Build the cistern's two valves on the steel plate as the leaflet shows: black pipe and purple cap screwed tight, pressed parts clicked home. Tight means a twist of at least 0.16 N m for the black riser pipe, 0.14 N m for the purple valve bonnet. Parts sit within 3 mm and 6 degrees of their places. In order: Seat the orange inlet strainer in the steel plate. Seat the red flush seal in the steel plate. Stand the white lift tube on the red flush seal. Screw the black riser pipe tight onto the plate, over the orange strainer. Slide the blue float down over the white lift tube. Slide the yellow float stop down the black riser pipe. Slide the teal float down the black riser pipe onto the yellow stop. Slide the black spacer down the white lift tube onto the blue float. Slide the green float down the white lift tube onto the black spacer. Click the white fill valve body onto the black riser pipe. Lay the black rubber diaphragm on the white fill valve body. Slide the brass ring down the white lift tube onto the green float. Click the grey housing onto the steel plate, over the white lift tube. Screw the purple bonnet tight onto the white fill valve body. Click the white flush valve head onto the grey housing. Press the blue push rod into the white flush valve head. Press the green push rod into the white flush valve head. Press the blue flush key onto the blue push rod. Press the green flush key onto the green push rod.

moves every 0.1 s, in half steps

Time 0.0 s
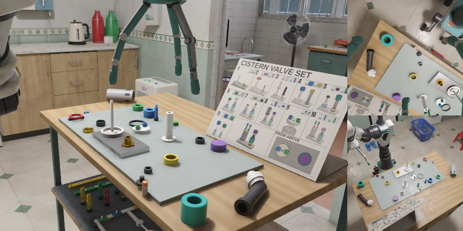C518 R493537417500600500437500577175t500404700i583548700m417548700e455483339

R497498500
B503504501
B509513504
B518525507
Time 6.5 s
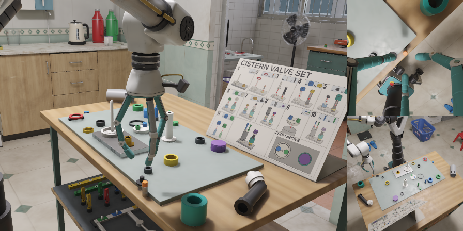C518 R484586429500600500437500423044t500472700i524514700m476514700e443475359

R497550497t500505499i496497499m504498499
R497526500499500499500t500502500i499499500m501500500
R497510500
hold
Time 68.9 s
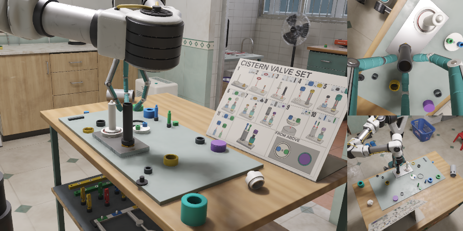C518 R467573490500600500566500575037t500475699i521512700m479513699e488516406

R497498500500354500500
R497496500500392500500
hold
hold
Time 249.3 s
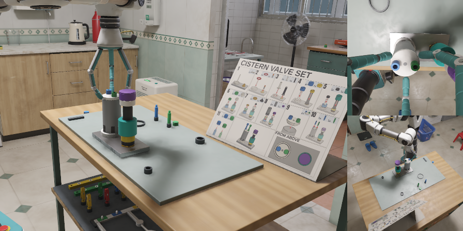C518 R451570512500600498513498401064t500463698i533519699m467521700e433491426

R508438519500494500500t500494501
R523442540500488500500
R547466572500480500500
R567492602500470500500
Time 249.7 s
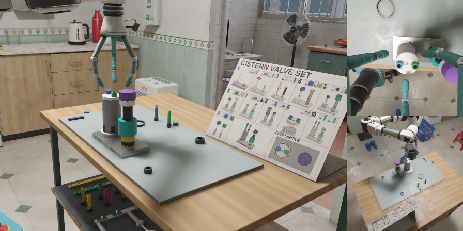C518 R455561517500600498519498402074t500456699i537521699m463522700e438495431

R579514623501464502500
R585528633502462499500
R586536635502462499500e563572636
R585544633502462499500
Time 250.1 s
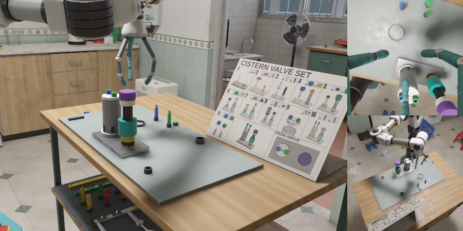C518 R469565537499600499538499408074t500456699i537521699m463522700e451509452

R581558626502464499500
R574572616502466496500i500501500
R559582590502474496500
R541580564502480496500
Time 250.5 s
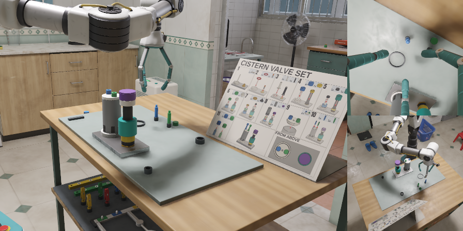C518 R481575556499600499555500416074t500456699i537522699m463522700e457517473

R522568533
R510550515
R502528503
R498512501
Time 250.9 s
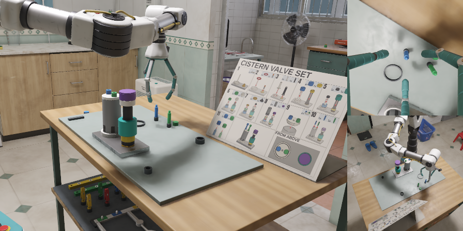C518 R485585561499600499559500419074t500456699i537522699m463522700e457521477

hold
R497498499
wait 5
R496496498
hold
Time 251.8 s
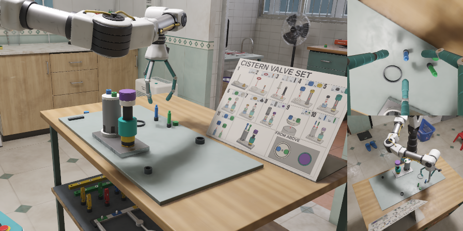C518 R485586561500600500559500419074t500456699i537522699m463522700e457521476

hold
hold
hold
R497506499t500505500i496497500m504497500
R499516498
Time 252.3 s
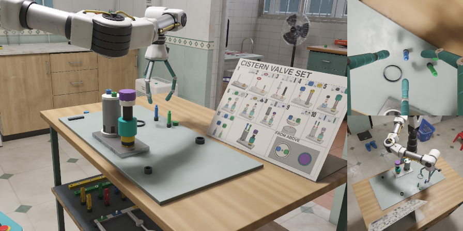C518 R485586561500600500559500419069t500460699i535520699m465521700e457521476

R499524498t500505500i496497500m504497500
R501526497t500505500i496498500m505497500
R499524498t500505500i496498500
R499522498t500505500i496498500m505497500
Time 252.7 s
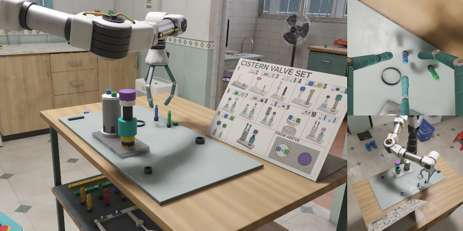C518 R485591560500600500559500419056t500466699i530517699m470517700e456522476

R499520498t500505500i496498500m505497500
R499518498t500505500i496498500m505497500
R497518499t500505500i496498500m505497500
R497516499t500505500i496498500m505497500
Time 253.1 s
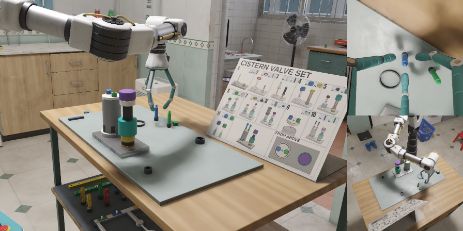C518 R485594560500600500559500419043t500473699i525515699m477513700e456523476

R497512499t500505500i496498500m505497500
R497508499t500504500i496498500m505497500
R497506499t500504500i496498500m505497500
Rt500504500i497498500m505497500
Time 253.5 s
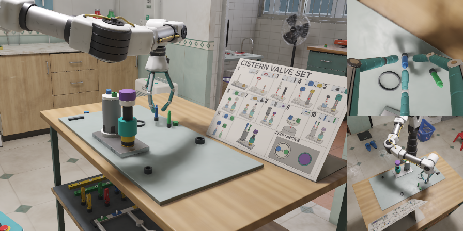C518 R485596560500600500559500419030t500479699i520512699m483510700e456524476

Rt500504500i497497500m505497500
Rt500504500i497498500m505497500
R497498499t500504500i496498500m505497500
Rt500504500i496498500m505497500
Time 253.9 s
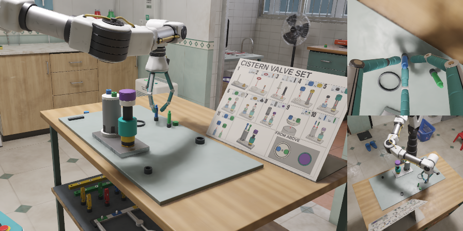C518 R485596560500600500559500419018t500484699i516509699m490506700e456524476

Rt500504500i497498500m505497499
Rt500504500i497498500m505497499
Rt500504500i497498500m504498500
Rt500504500i496498500m504498500
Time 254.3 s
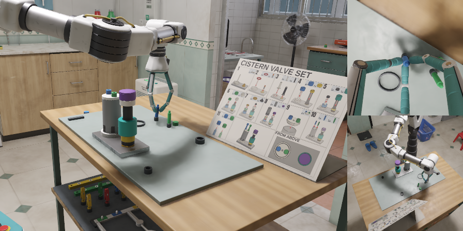C518 R485596560500600500559500419010t500489700i513508700m494503700e456524476

Rt500502499i497498499m503499499
Rt500505498i492495497m508495496
Rt500509496i488493495m512493494
Ri488493495
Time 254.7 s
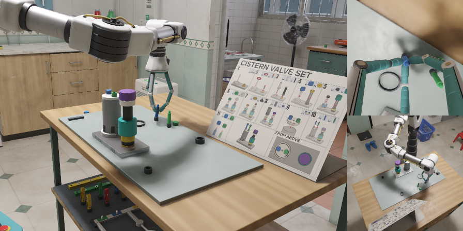C518 R485596560500600500559500419007t500490699i512507699m496502699e456524476

Ri488493495
Ri487492495
hold
Rt500506498i490494496m509496496
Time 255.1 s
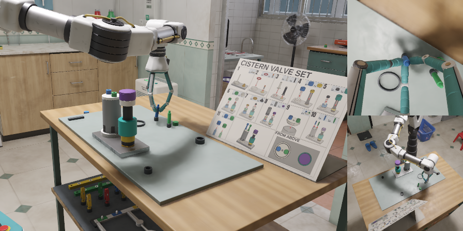C518 R485596560500600500559500419006t500490698i512508699m496502698e456524476

Rt500502499i497498499m503499499
Rt500499500i501500500m499500500
Rt500499500i501500500m499501500
Rt500498500i501501500m498501500
Rt500498500i502501500m498501500
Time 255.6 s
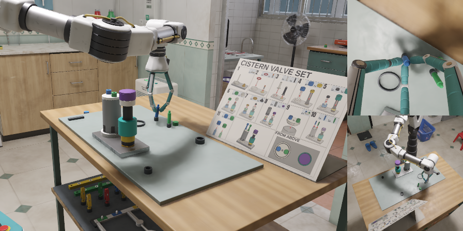C518 R485596560500600500559500419011t500488698i514509699m494503699e456524476

Rt500497500i503501500m497502500
Ri502501500m495503500
Rt500498501i500499500m494504501
Rt500498501i498499500m495504501
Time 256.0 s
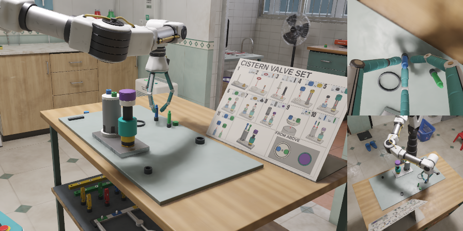C518 R485596560500600500559500419019t500485699i516509699m488507699e456524476

hold
hold
Rt500505500i496497500m504497500
hold
Rt500505500i496497500m505497500
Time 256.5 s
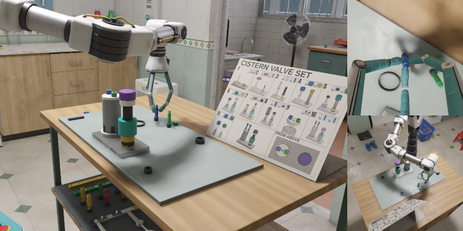C518 R485596560500600500559500419013t500488700i512507700m489506700e456524476

Rt500505500i496497500m505498500
Rt500500499i499500500m505497500
Rt500503499i495497498m505497498
Rt500508497i489494495m509495495
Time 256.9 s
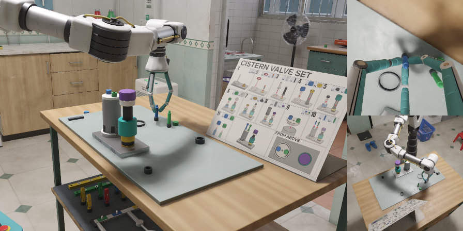C518 R485596560500600500559500419010t500488699i511506700m492505700e456524476

Rt500509497i489494495
Rm509495496
Ri490493496
hold
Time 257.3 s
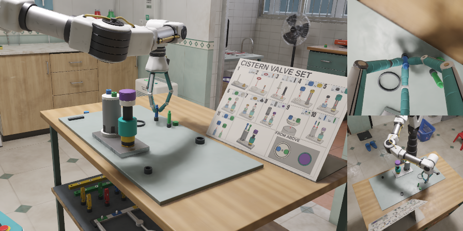C518 R485596560500600500559500419008t500490699i510506699m492505699e456524476

hold
R497472499m510494496
R494444499t500508497i489492495
R487404487m511494496
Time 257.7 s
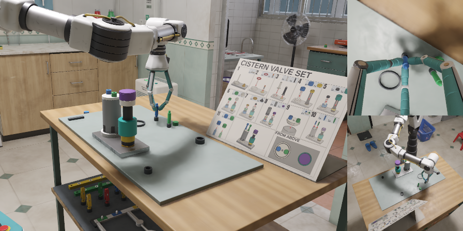C518 R485593560500600500559500419008t500490699i510506699m492504699e456523476

R473376470t500509497i488492495
R453364445
R436366423
R419382402t500510497i487491495m512493495
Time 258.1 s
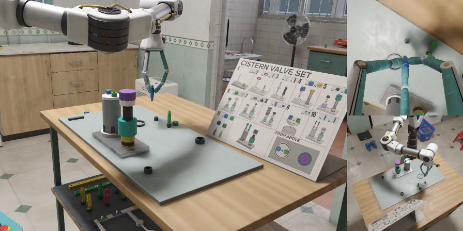C518 R480574553501600500559500419008t500490699i510506699m492504699e456516468

R409396390i486491494m513493494
R400412382
R397420377m513493495
R399430380i486490494
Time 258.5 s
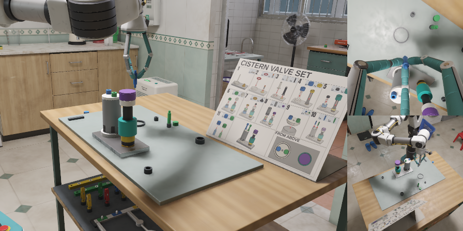C518 R465558535501600501559500419008t500490699i510506699m492504699e450506449

R404440386
R416462405
R432486425e433446415
R456510453e451468442
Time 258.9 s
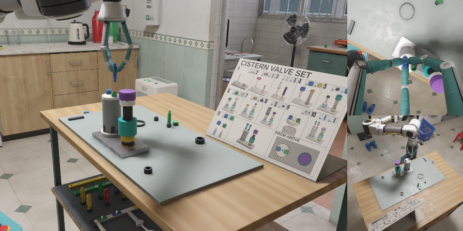C518 R451551518501600500559500419008t500490699i510506699m492504699e439495432

R475522474
hold
R495510496
hold
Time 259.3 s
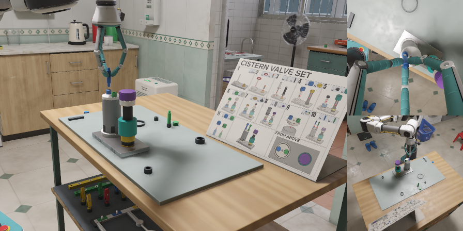C518 R449554515500600500559500419008t500490699i510506699m492504699e435493428

hold
hold
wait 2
R496500501
R493504500501500497500
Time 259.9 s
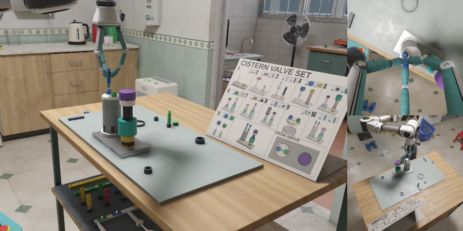C518 R449555515500600500559500419008t500490699i510506699m492504699e435493428

R493506500501500494500
R493508500
R496508501
R497510502
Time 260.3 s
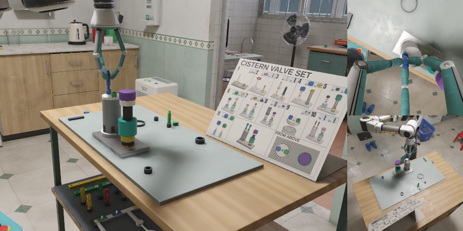C518 R448556515502600500559499419008t500490699i510506699m492504699e435493428

R498510501
R497510499
R497508499
R496508501
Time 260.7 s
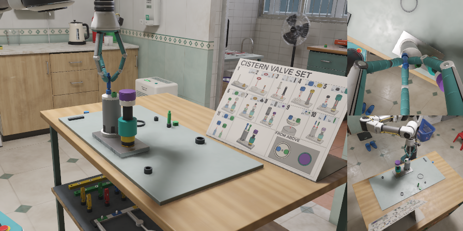C518 R448558515502600500559499419008t500490699i510506699m492504699e434492427

R496510501
R496510501
R496508501
hold
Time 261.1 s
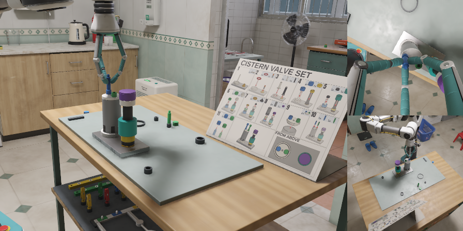C518 R448560515502600501559499419008t500490699i510506699m492504699e434492427

R497496499
hold
hold
hold
hold
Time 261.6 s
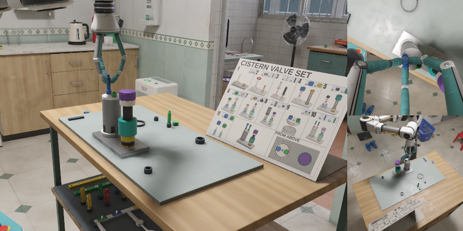C518 R448560515502600500559499419008t500490699i510506699m492504699e434492427

hold
R497500502t501516494i479486490m519489491
R497504502t501520492i475484487m523487489
R497506502t501520492i474484487
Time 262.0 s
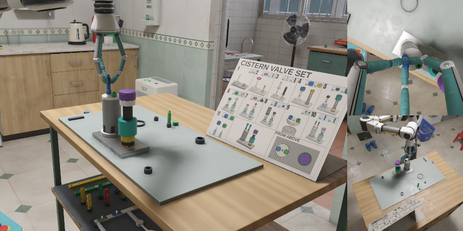C518 R448560515502600500559499419007t500491699i510506699m493504699e434492427

R497510499t501519492i474483487
R497512499t501519493i475483488m523487489
R497514499
R498518501
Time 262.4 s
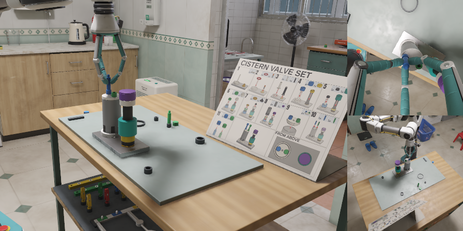C518 R448560515503600501559499419007t500491698i510506699m493504698e434492427

R498520501
R500498500500500500500t500519492i474485488m524486488
hold
hold
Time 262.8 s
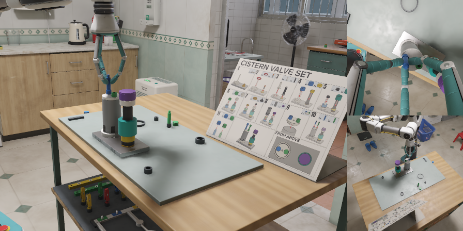C518 R448560515503600501559499419007t500491698i509506699m493504698e434492427

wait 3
R498496501
R498492501
hold
R498492501500500500500
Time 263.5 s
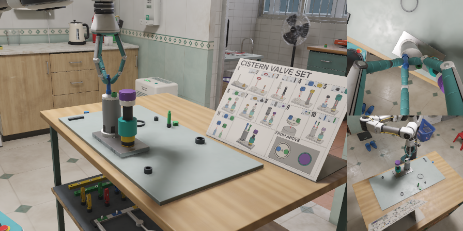C518 R448560515502600501559499419007t500491698i509506699m493503698e434492427

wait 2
R497494499t500515495i481488492m519490492
Rt500505499i493496498m507497498
Rt500499500i501500500m499500500
R498494501i501501500m499500500
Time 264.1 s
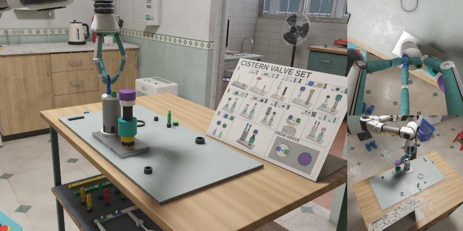C518 R448560515502600501559499419009t500489699i511507700m492504699e434492427

R498492501t500499499i501501499m499501499
R497488502t500499499i501501499m499501499
R496472501t500495500i505503500m494504500
R498454501t500487501i510505501m489507501
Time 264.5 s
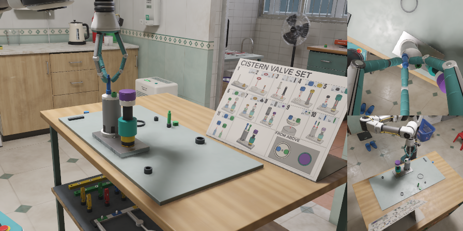C518 R448558515502600501559499419016t500486698i513509699m488506699e434492427

R507440507500506500500t500488501i509505501m489507501
R523438516500516500500i506503500
R551462533500534500500
R579490548501550502500
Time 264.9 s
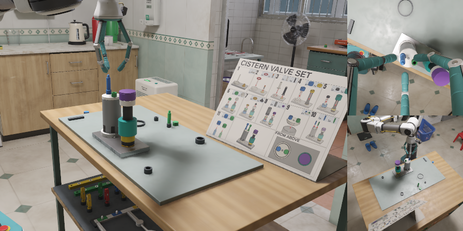C518 R452549517502600501553500415039t500474699i522513699m477513700e438494431

R602520561499564503500
R618538570499574503500
R623550574500578500500
R623558574499578498500
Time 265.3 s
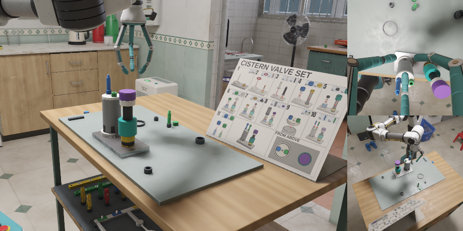C518 R470554528500600500517500401040t500474699i523513699m477513700e447503445

R619568572499576498500
R614578568499572498500e533546584
R601594560501564497500
R583602548501552497500
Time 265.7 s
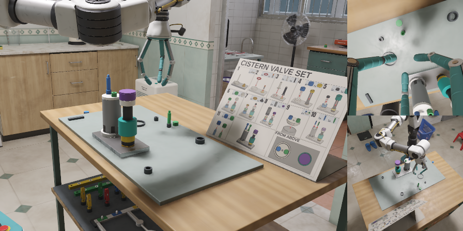C518 R489566539499600500477499403040t500474699i523513699m477513700e454512460

R557600534501538497500
R535592520501524497500
R517570510
R505548504
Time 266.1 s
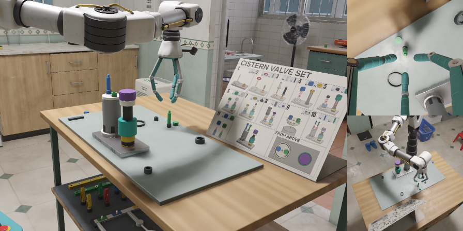C518 R497582544499600500460499408040t500474699i523513699m477513700e455517465

R500524500501502497500
hold
R497502499
hold
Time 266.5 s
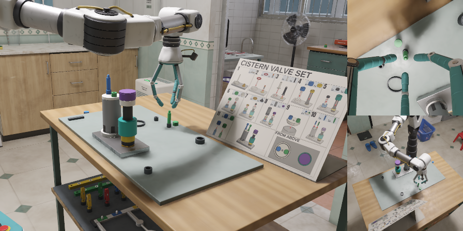C518 R497586544500600500459500409040t500474699i523513699m477513700e455518465

hold
hold
R499516498t500505500i496497500m505497500
R499536498
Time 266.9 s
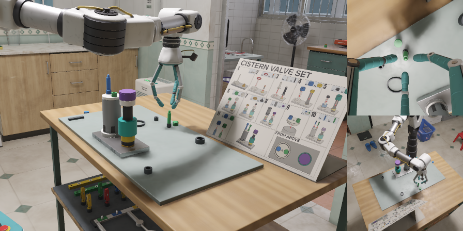C518 R497587544500600500459500409034t500477699i520512699m480511700e455518465

R498550497t500505500i496497500m505497500
R499548498t500504500i496498500m505497500
R499536498t500504500i496498500m505497500
R497526499502500499500t500504500i496498500m505497500
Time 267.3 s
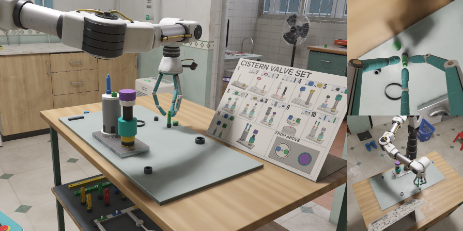C518 R498595543500600500459499409021t500483699i515509699m486508700e454520465

Rt500504500i496498500m505497500
Rt500504500i496498500m505497500
Rt500504500i496498500m505497500
R497498499t500504500i496498500m505497499
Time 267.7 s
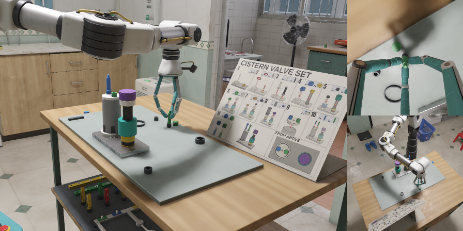C518 R498596543500600500459500409011t500487700i511507700m492505700e454521465

Rt500501500i500499500m502499499
Rt500504498i494496497m506496497
Rt500508497i489494495m511493495
R497494499t500510497i487493495m513493495
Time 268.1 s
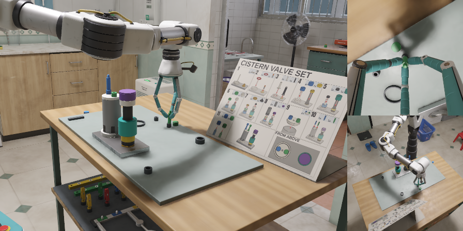C518 R498596543500600500459500409008t500488699i510506699m493504699e454521465

R497474499t500509497m513493495
R493446497
R485408488499500498500t500509497i488492495
R470378477
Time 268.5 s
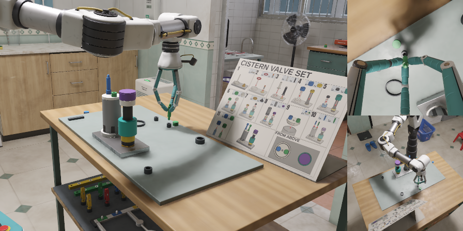C518 R497588543500600500459500409008t500489699i510506699m493504699e454519464

R448364458i487492495
R424366441
R405380424
R390394413
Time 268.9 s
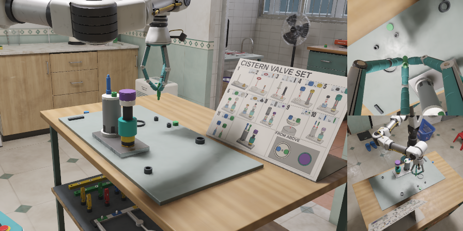C518 R485567533502600500459501409008t500489699i510506699m493504699e451510454

R383408406
R378420402
R380430405
R386442410
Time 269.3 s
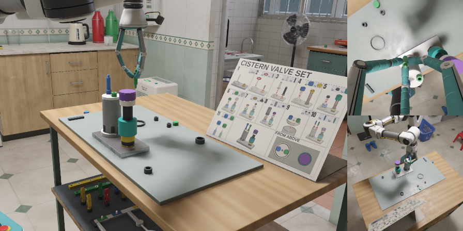C518 R467554518502600500460501409008t500489699i510506699m493504699e441497436

R403464425e422436417
R421486440e431450433
R448508463e451474453
R471520479e470484474
